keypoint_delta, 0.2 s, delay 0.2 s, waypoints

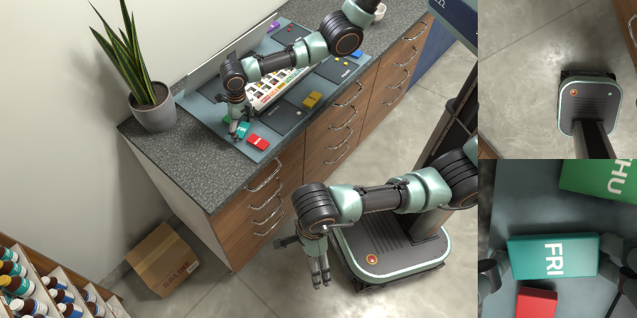R -102 884 733, 0 100 0, 46 0 89, 71, tips 0 -47 145, 12 41 146, -12 41 146. L 64 794 268, 0 100 0, -25 0 97, 126, tips 0 75 145, 12 -74 147, -12 -74 147. Base. Camera 918, -11 82 56, 99 13 0

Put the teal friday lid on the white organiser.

R500500500509500517492499486t500514499i500490500m500492499 L501500500 B500500500
